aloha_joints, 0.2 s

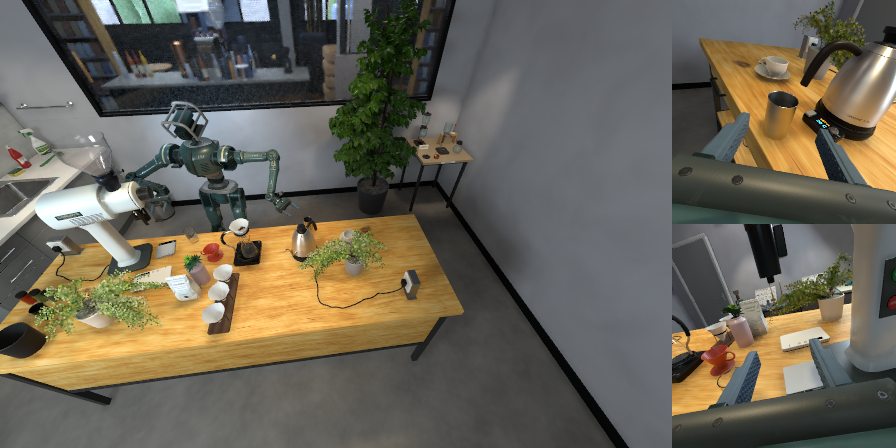R joints 50 57 -75 134 -22 -53 -95, 490 -123 210, 93 36 -9, 36 -93 1, 60. L joints 72 101 -112 103 -8 -65 -53, 325 722 111, 41 88 -26, 91 -42 0, 80. Torso joints 497. Base. Camera 1587 1127 1274, -71 -6 -70, -8 100 0
[1.252, 1.761, -1.955, 1.804, -0.142, -1.129, -0.924, 0.73, 0.868, 0.999, -1.311, 2.330, -0.390, -0.918, -1.650, 0.55, 0.497, 0.000, 0.000, 0.000]

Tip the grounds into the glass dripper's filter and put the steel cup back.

done
